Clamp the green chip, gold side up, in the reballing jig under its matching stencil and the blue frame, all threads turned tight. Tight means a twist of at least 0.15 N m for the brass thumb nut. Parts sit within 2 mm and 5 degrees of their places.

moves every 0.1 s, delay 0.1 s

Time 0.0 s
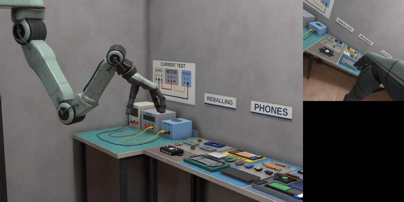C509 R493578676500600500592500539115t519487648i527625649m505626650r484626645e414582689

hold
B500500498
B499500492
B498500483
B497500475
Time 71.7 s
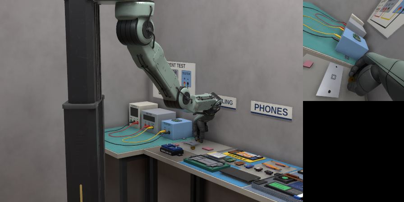C509 R564641804499600502474498596016t520536649i531572650m508571650r486548574e528569706

R500499500r500501497
R500494500
R497489498r500501497
R493487494500498500500
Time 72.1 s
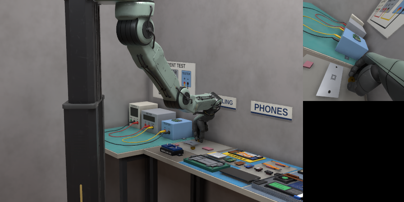C509 R564640804499600502473498596016t520537649i531572650m508571650r486549571e528570706

R487487487500497500500
R481487482500496500500r500502499
R474489477500495500500
R469489472500495500500
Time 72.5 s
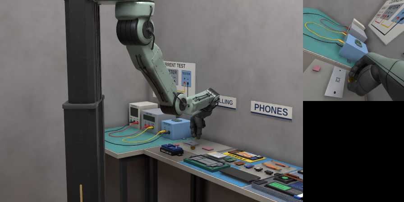C509 R559634798499600503470497595016t520537649i531572650m508571650r486551568e523577700

R465491468499495500500
R464493468499495501500
R464495468499495501500
R464497467499494501500
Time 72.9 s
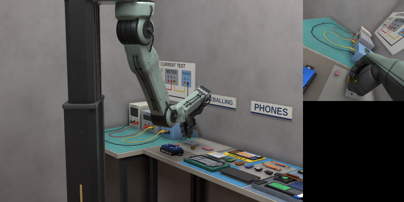C509 R544630785500600503463497593016t520537649i531572650m508571650r486552568e512587687

R465498468499494501500
R467499470499495501500
R470500473499495501500
R475502477500495501500
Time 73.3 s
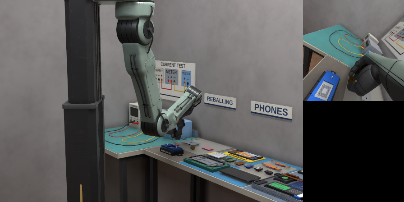C509 R529629771500600503456497590016t520537649i531572650m508571650r486552568e502594675

R481503483500496501500
R486503488499497500500
R491502493
R495502496
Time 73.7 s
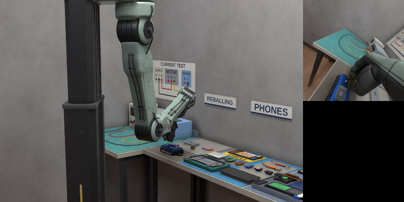C509 R520629762499600503450497587016t520537649i531572650m508571650r486552568e497596667

R498500498500499501500
hold
hold
hold
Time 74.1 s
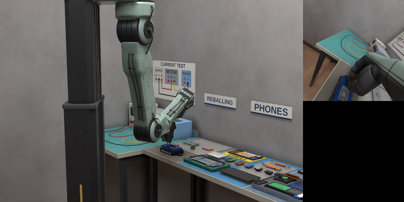C509 R519630761499600502449497586016t520537649i531572650m508571650r486552568e496597666

R500500500
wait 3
R500501500
R500502500
R500503500
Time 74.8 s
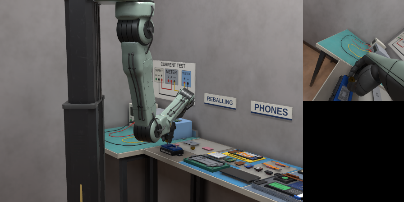C509 R519630761499600502449497586016t520537649i531572650m508571650r486552568e496597666

R500504500
R500505500
R500505500
R500504500
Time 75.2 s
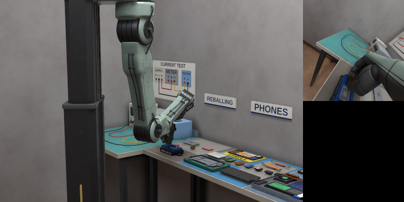C509 R519632761499600502449497586016t520537649i531572650m508571650r486552568e496597666

hold
R500500500
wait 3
R500500500500516500500
R500500500500531500500
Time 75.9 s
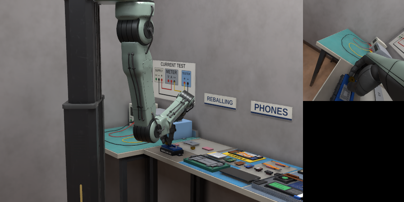C509 R519633761499600502449497586016t520537649i531572650m508572650r486552568e496597665

R500500499500535500500
R500500500500533501500
R500500500500531501500
R500500500500531500500
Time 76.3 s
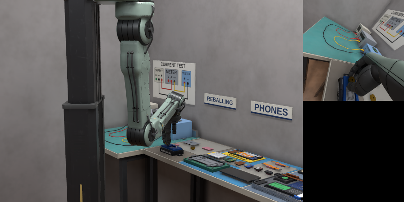C509 R519633761498600502496498600016t519537649i531572650m508572650r486552568e489598656

R499500500500530500500
R499500500500527500500
R500500500500519500500
R500500500500511500500
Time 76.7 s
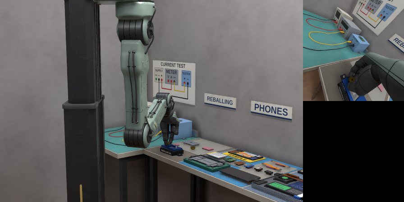C509 R519633761499600503540498591016t519537649i531572650m508572650r486552568e486599651

R500500500500505500500
hold
hold
hold
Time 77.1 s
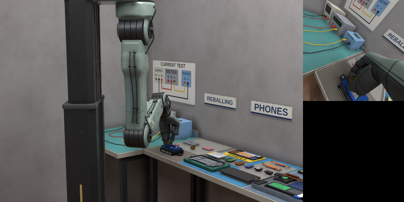C509 R519633761499600503550498587016t519537649i531572650m508572650r486552568e486599651

hold
Rt501506499i499496499m500498500
Rt500502500i500499500m500499500
Rt500499500i500501500m500501500
hold
Rt500499500i500501500m500501500
Ri500501500m500501500
Rt500497500i500504500m500504500
Rt501495500i500507500m500507500r500498504
Rt501497500r500497507
Rt501500500r500497508
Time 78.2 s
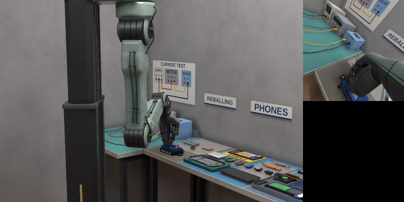C509 R519633761499600503550498587026t519532649i531577651m508577650r486551569e486599651

Ri499500500r500499506
Rr500500504
Rr500500503
hold
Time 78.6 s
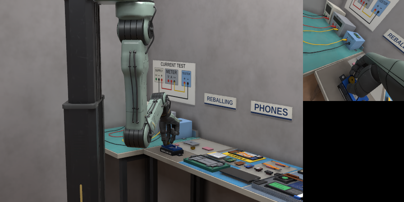C509 R519633761499600503550498587029t519532649i530580651m508580650r486549578e486599651

hold
R499499499503500497500
R497499499506500494500
R495499506
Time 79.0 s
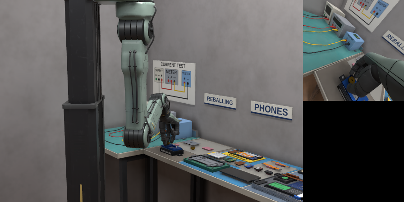C509 R519633761502600506550494587029t519532649i530580651m508580650r486548579e486599650

R496500515
R501500519
R506501517t500501499i500500499
R511500512501500500500t499505499
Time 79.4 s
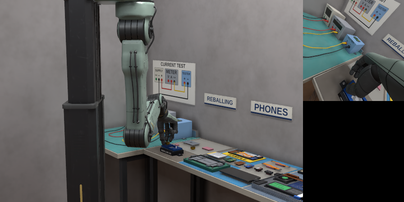C509 R518633767504600508549491587033t521527650i530580651m508580650r486548579e486599652

R515500506t497507499
R516500499t495507498
R516500493500500499500t491506498
R512500487t489501499
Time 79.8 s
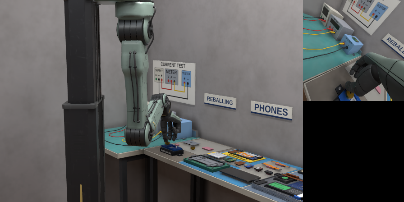C509 R523632770504600509550490586023t526537648i530580650m508580650r486548579e487598656

R505501483t491496501
R497501483t494493501
R491501486t497491502
R486501493t500490502
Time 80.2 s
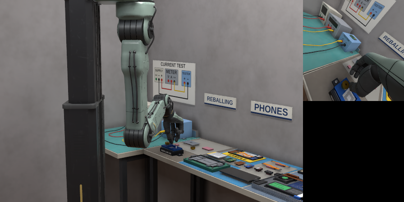C509 R525632764505599509550490586022t514539647i530580650m508580650r486548579e486599651

R484501499t503491502
R486501506t506494502
R490501512t507498501
R496500515t506502500
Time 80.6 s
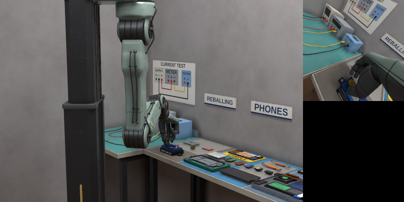C509 R519633764505600509550490586035t515526649i530580650m508580650r486548579e486599649

R503500515t505505500
R510500511t504508499
R514500507t501510499
R516500500t498511498
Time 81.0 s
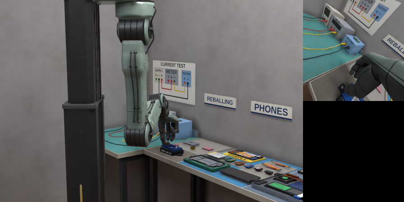C509 R520633770505600508550490586034t525527650i530580650m508580650r486548579e487598655

R516500493t494509499
R512500487t490505499
R506501483t489498500
R498502483t491494501
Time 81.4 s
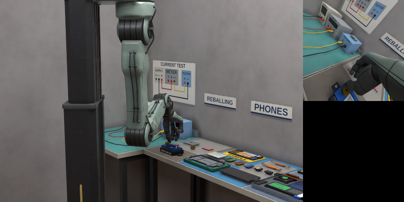C509 R525632767505599509550490586018t523543647i530580650m508580650r486548579e487598654

R490501485t494490502
R483501488t498488502
R480501492t502488502
R484501504t505491502
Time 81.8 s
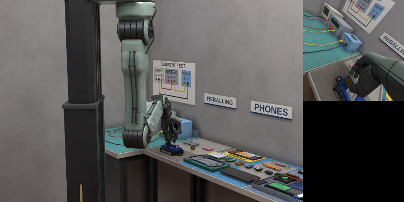C509 R521632762505599509550490586027t513534648i530580650m508580650r486548579e486599648

R493500516t505498501
R500500519t503502500
R505501516t502504499
R511500511t501508499
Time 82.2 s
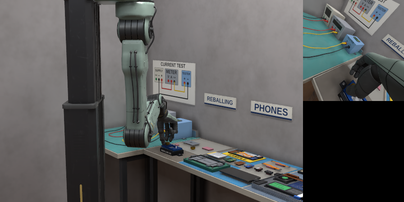C509 R518633768505600508550490586035t520526650i530580650m508580650r486548579e486599652

R515500506t499509499
R517500500t496509498
R517500493t492507498
R512500486t490502499
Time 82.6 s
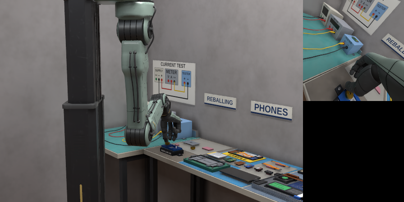C509 R523633770505600509550490586024t525537648i530580650m508580650r486548579e487598656

R505501483t492497500
R497501484t495494501
R490501487t498492502
R486500493t501493502
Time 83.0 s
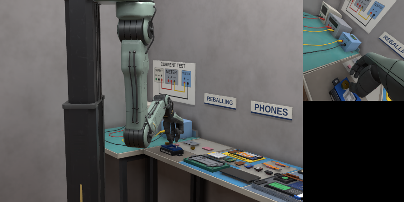C509 R525632764505599509550490586023t515538647i530580650m508580650r486548579e486599651

R485501499t503492502
R486501506t506494502
R489501512t508497501
R496500515t508501501
